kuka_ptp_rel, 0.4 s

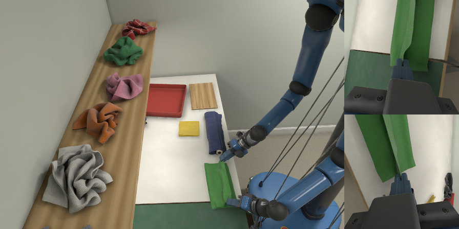R joints -39 -9 85 -36 -37 -33, 461 -10 797, 73 14 -66, 67 1 74, 2. L joints 27 -10 83 58 -58 -156, 460 229 796, 65 -47 -59, -67 0 -74, 2. Torso joints 759. Base. Camera 629 779 1855, 6 -73 -68, -100 -1 -8

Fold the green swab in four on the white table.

R: PTP_REL {A1 -1.06, A2 -0.27, A3 -1.23, A4 -2.05, A5 0.57, A6 2.90}
R: GRIP(0.2)
L: PTP_REL {A1 0.52, A2 -0.33, A3 -1.33, A4 0.88, A5 0.46, A6 -1.97}
L: GRIP(5.1)
